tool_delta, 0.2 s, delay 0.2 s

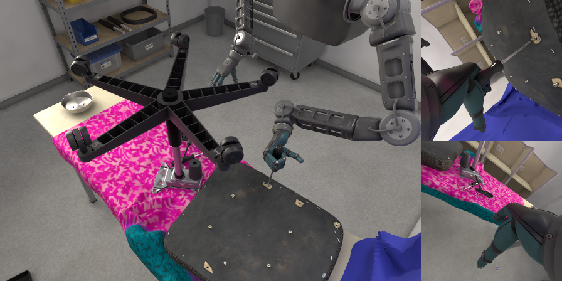R 71 886 1224, 0 100 0, -81 0 -59, 96, tips 15 -12 123, 21 106 124, 4 106 125, -13 107 122. L 237 795 629, 37 20 -91, 92 -22 33, 26, tips -23 6 113, 20 -36 72, 5 -34 70, -9 -28 66. Base. Camera 1023, 0 71 70, 100 0 0

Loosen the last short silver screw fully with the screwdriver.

R500500500t500500500i500500500m500500500r500500500 L499497502500500500499t500500500i500500499m500500497r500500496 B500500500
